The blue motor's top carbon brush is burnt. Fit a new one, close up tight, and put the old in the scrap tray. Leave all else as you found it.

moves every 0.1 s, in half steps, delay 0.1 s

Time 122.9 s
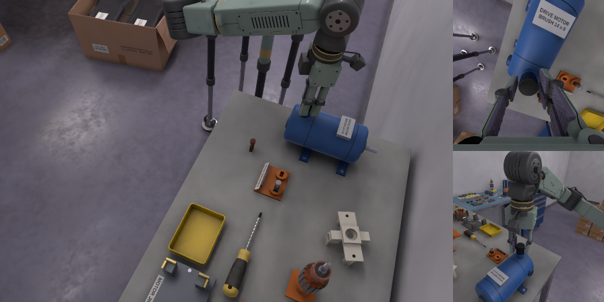C557 R552654384500600500510500401037e478627424

R500500500500384500500e501506497
R500500500500382500500e498496501
R500500500500384500500
R500500500500384500500e500500500
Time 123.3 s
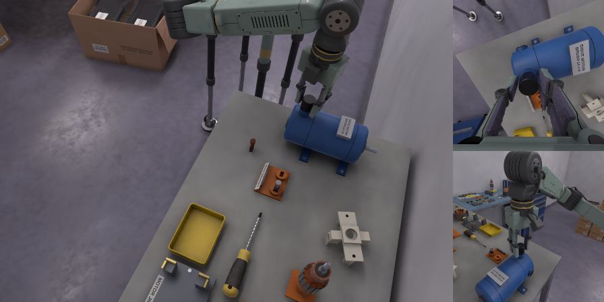C557 R552654384500600500581500442037e478627424

R500500500500382500500e499496503
R500498500500382500500
R500500500500384500500e501506497
R500502500500388500500e499494503
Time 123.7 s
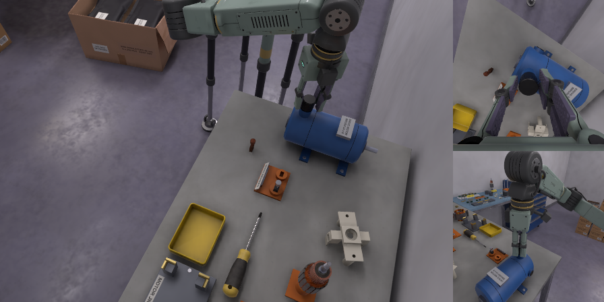C557 R552654384500600500597500523037e478627424

R500500500500408500500
R500498500500436500463
R500500500500468500500
R500500500500500500500
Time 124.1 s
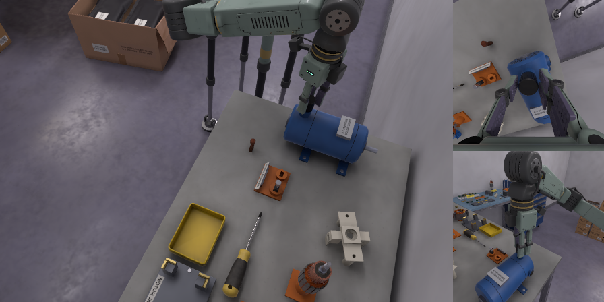C557 R552654384500600500568500573035e478627424

R500500500500550500500
R500500500500594500500
R500500500500618500500
R500500500500622500500
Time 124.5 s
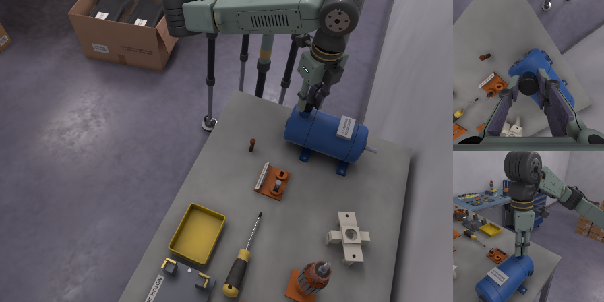C557 R552654384500600500593500537028e478626424

R500500500500622500500
R500500500500622500500
R500500500500620500500
R500500500500622500500
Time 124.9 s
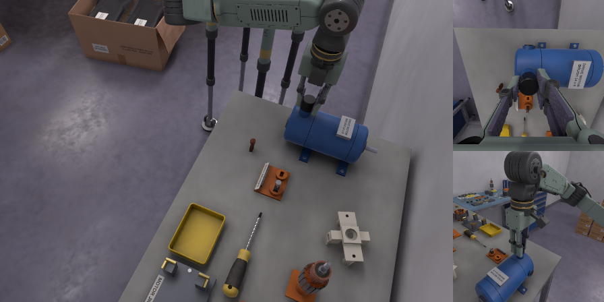C557 R552654384500600500588500452028e477621427

R500500500500620500500e500490504
R500500500500620500500e500498500
R500500500500622500500e501504497
R500500500500620500500
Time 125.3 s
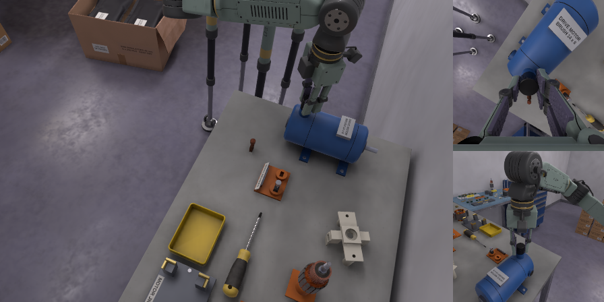C557 R552654384500600500519500402028e477618429

R500500500500622500500e502500499
R500500500500624500500e500500500
R500500500500620500500e500506496
R500500500500622500500
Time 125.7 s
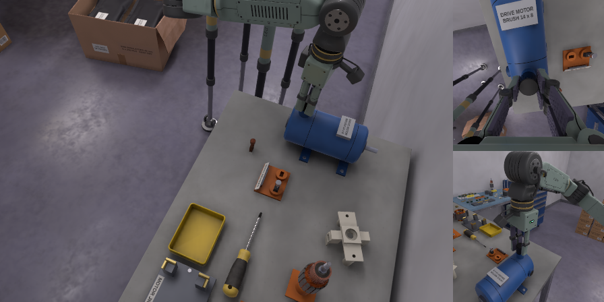C557 R552654384500600500436500423028e477617429

R500500500500620500500e500502500
R500500500500622500500e500502500
R500500500500622500500e498508496
R500500500500622500500e498500501
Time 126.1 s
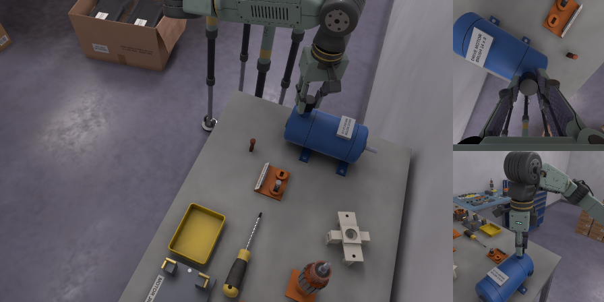C557 R552654384500600500400500500028e477618429

R500500500500620500500e499498503
R498500501500622500500e498498501
R498500501500624500500e497500499
R500500500500620500500e497502499
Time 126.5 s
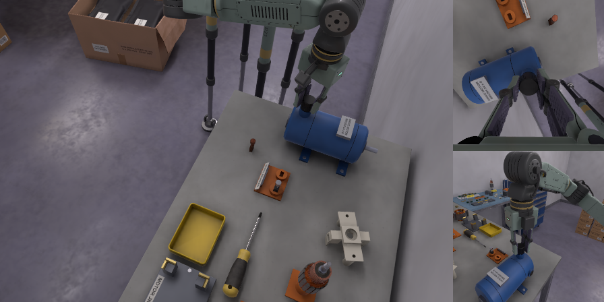C557 R552654384500600500437500577028e477618429

R500500500500620500500
R500500500500614500500
R500500500500574500500
hold
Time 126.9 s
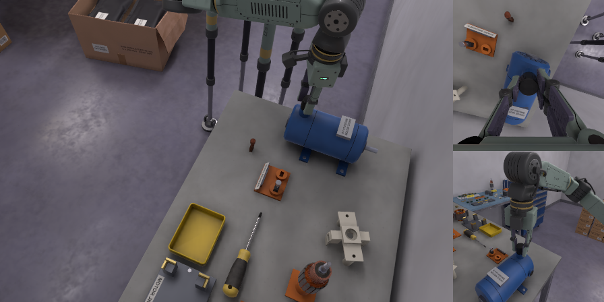C557 R552654384500600500513500599028e477615430

R500500500500504500500
hold
R500500500500500500510
R501500502500498500509
R501500502500488500500
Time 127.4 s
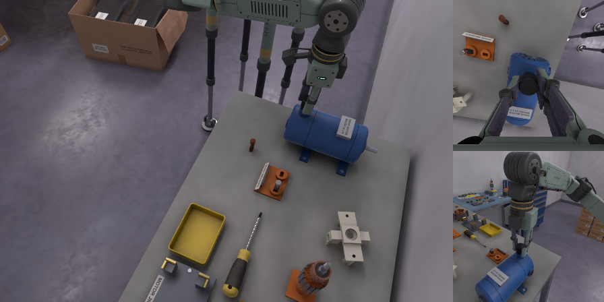C557 R552654384500600500518500598028e477614430

R500500500500454500500
R499502498500416500500e499528485
R500502500500394500500
R500500500500390500500
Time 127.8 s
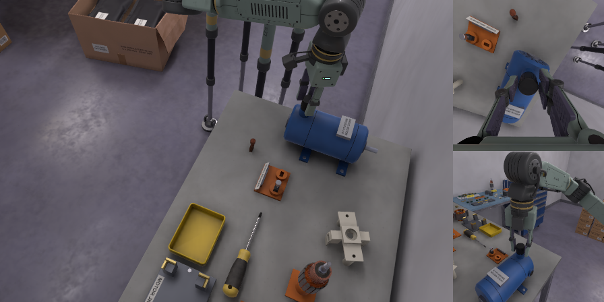C557 R552654384500600500486500599037e477617429

R500498500500390500500
R500500500500392500500
R500502500500392500500
R500500500500392500500
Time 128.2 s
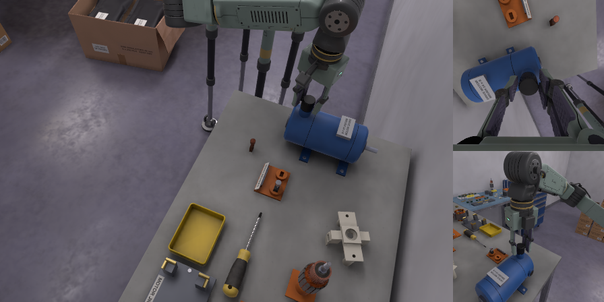C557 R552654384500600500420500560037e477622426

R500500500500392500500e504526487
R500500500500392500500
R501500502500390500500e501508497
R501500502500392500500e499496503
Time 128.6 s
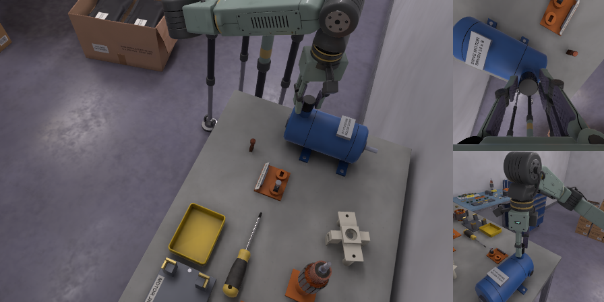C557 R552654384500600500401500485037e478627424

R500500500500392500500
R499500498500394500500e500500500
R500500500500414500500e498490505
R500498500500440500463
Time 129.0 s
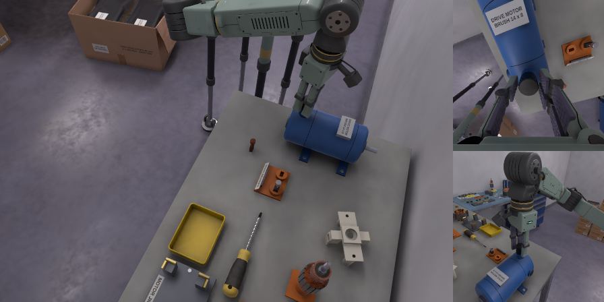C557 R552654384500600500441500419037e478627424

R500500500500466500500
R500502500500498500500
R500500500500544500500
R500500500500584500500
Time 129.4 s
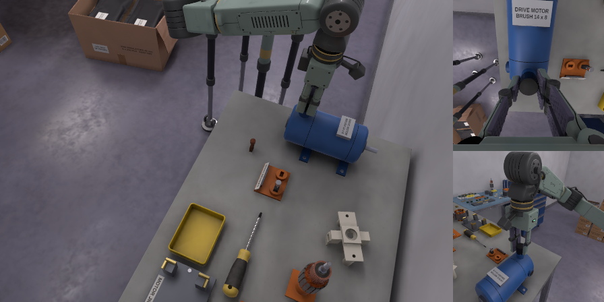C557 R552654384500600500464500407029e478626424

R500500500500604500500
R500500500500608500500
R500500500500606500500
R500500500500606500500
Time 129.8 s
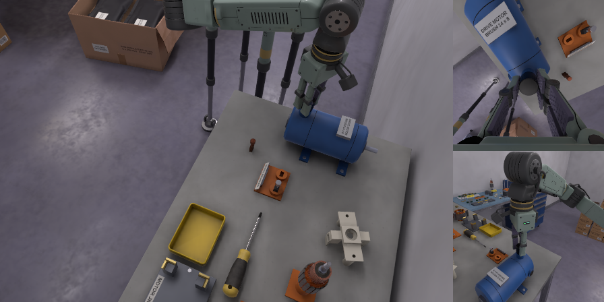C557 R552654384500600500413500450028e477622426

R500500500500606500500
R500500500500604500500e498482510
R500500500500606500500e498498501
R500500500500604500500
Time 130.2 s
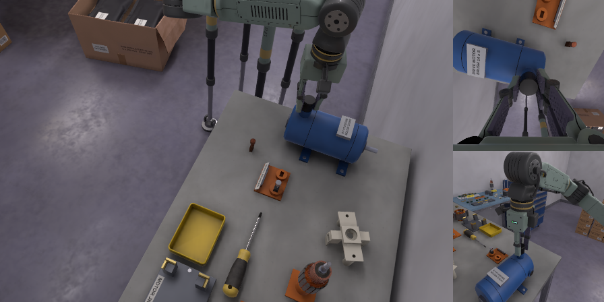C557 R552654384500600500403500524028e477617429

R500500500500582500500e500500500
R500500500500560500500e499512494
R500500500500544500500
R500500500500536500500
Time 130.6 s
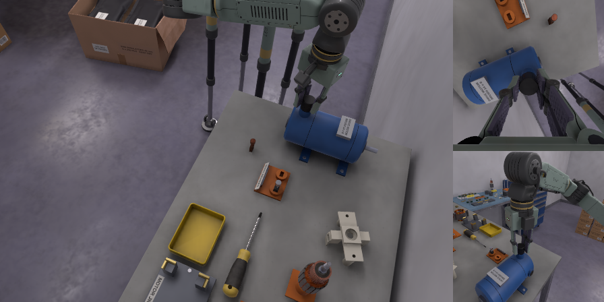C557 R552654384500600500429500571028e477618428

R501500502500532500500
R501500502500528500500
R501500502500524500500
R501500502500522500500e502502499
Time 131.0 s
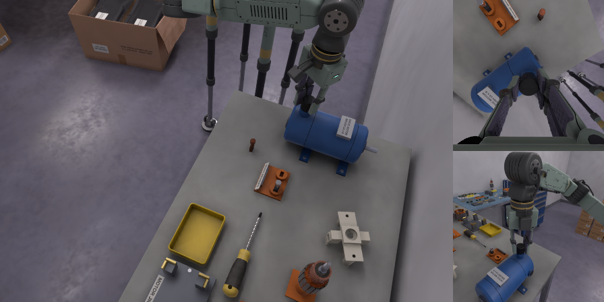C557 R552654384500600500449500586028e477617429

R500500500500522500500
R500500500502520499500
R501500502500518500500
R501500502500518500500
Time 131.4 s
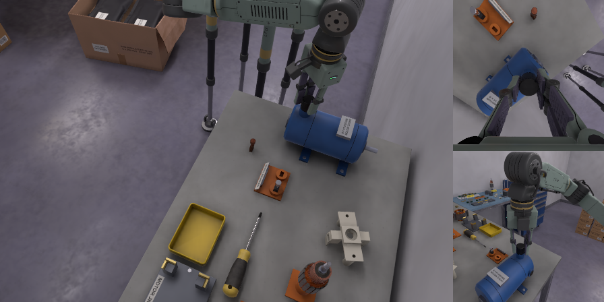C557 R552654384500600500461500592028e477617429

R501500502500518500500
R501500502500516500500
hold
hold
